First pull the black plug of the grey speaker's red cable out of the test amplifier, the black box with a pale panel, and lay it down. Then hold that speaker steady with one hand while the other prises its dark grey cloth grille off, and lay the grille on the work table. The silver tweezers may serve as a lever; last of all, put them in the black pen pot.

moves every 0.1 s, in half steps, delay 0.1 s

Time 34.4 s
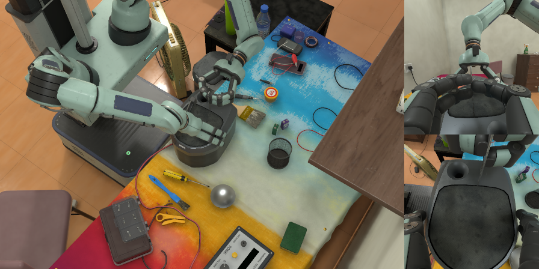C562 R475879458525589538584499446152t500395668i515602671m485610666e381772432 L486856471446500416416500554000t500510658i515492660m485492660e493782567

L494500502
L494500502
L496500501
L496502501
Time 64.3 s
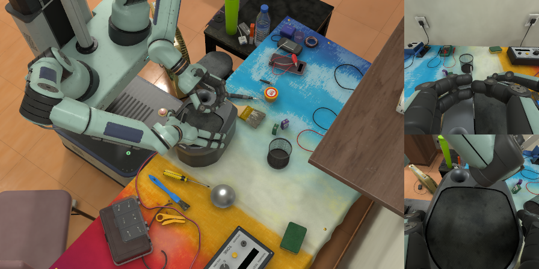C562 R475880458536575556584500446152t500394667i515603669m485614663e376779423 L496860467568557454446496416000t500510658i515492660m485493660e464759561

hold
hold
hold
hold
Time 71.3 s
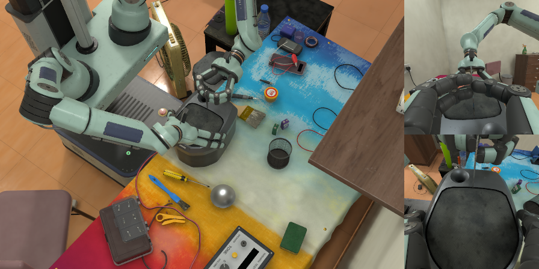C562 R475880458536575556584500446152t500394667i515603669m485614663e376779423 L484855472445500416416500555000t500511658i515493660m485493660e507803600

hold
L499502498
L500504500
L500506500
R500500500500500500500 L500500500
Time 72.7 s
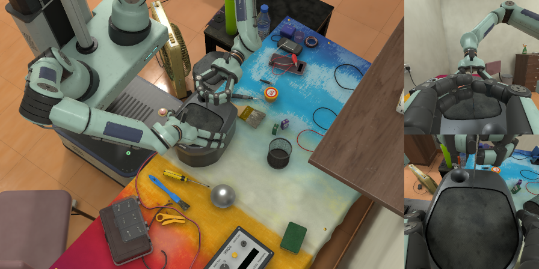C562 R475880458536575556584499446152t500394667i515603670m485614663e376779423 L484856472445500416416500555000t500511658i515493660m485493660e507803600

hold
L503500500
L502502499
hold
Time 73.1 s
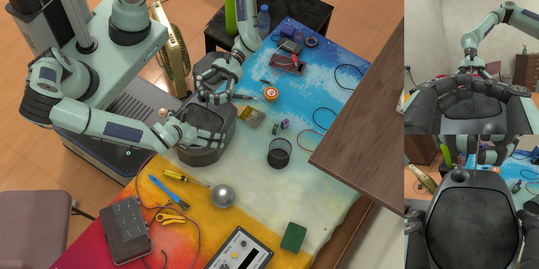C562 R475880458536575556584499446152t500394667i515603670m485614663e376779423 L485856472445500416416500555000t500511658i515493660m485493660e507803600

L500504500
L500504500
L500504500
L500504500
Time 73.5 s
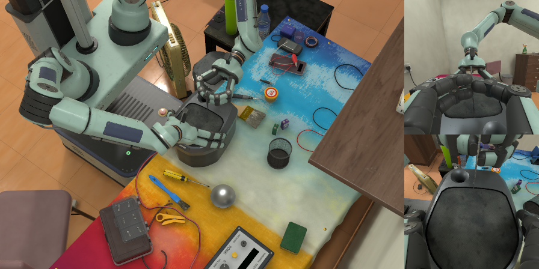C562 R475880458536575556584499446152t500394667i515603670m485614663e376779423 L485857472445500416416500555000t500511658i515493660m485493660e508804600

L500504500
hold
hold
hold
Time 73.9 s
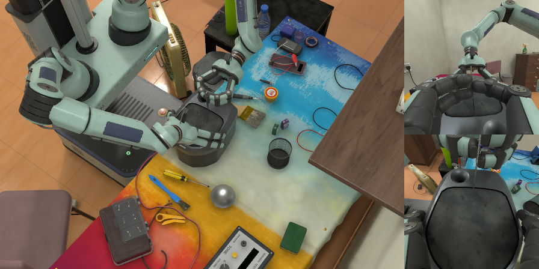C562 R475880458536575556584499446152t500394667i515603670m485614663e375779423 L485857472445500416416500555000t500511658i515493660m485493660e508804600

L504502505492500503500
L507502510486500508500
Ri500495502m500489506 L509502511483500513500
L509502511483500513500
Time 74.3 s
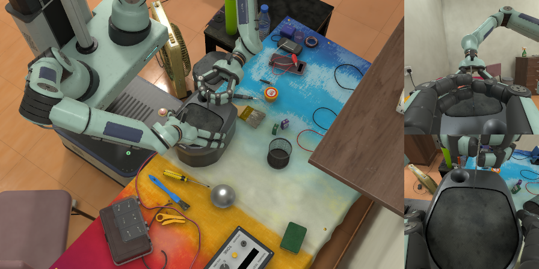C562 R475880458536575556584499446152t500394667i515603670m485613663e375779423 L486857473445491417416500555000t500511658i515493660m485493660e510811601

L506502511485500509500
L503502508488500507500
L504502505492500506500
L502500503494500505500
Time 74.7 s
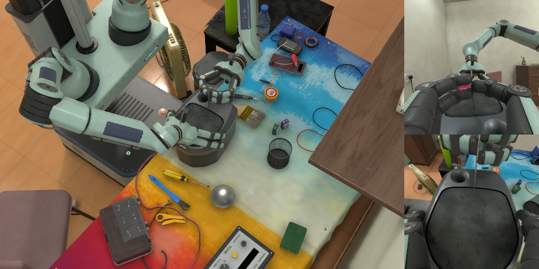C562 R475880458536575556584499446152t500394667i515602669m485613663e376779423 L487857475446479418416500555000t500511658i515493660m485493660e512819603

hold
hold
hold
L500500500498500501500
L501500502497500502500
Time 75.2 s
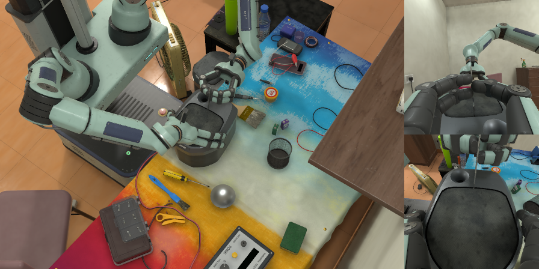C562 R475880458536575556584499446152t500394667i515602669m485613663e376779423 L487857475446478418416500555000t500511658i515493660m485493660e513821603

L501500502495500504500
L501500502494500502500
hold
hold
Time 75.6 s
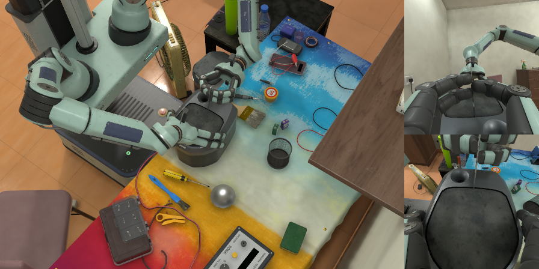C562 R475880458536575556584499446152t500394667i515602669m485613663e376779423 L487857476447475419416500555000t500511658i515493660m485493660e513823603

hold
L501500502498500501500
L502500503497500502500
L502500503497500502500
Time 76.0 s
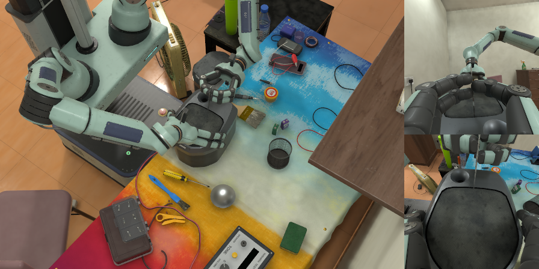C562 R475880458536575556584499446152t500394667i515602669m485613663e376779423 L487857476447474419416500555000t500511658i515493660m485493660e513824603

L502500503497500502500
hold
hold
hold
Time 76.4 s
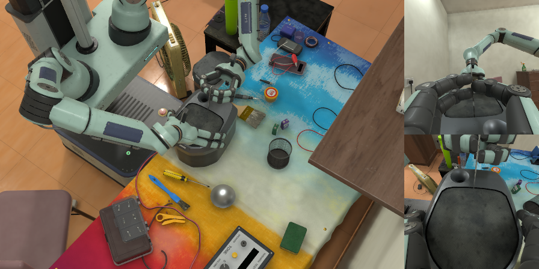C562 R475880458536575556584499446152t500394667i515602669m485613663e376779423 L488857476447473420416500555000t500511658i515493660m485493660e513825604

L501500502497500502500
hold
L502502503495500504500
hold
L501502502496500501500
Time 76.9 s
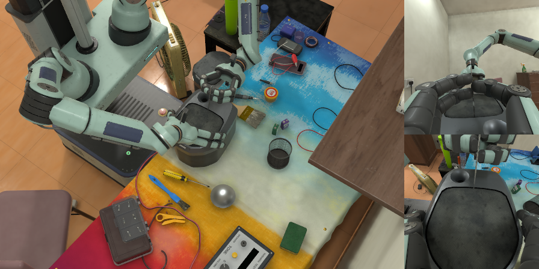C562 R475880458536575556584499446152t500394667i515602669m485613663e376779423 L488858477448470420416500555000t500511658i515493660m485493660e514828604

hold
Li500520485
hold
hold
L501502502498500501500
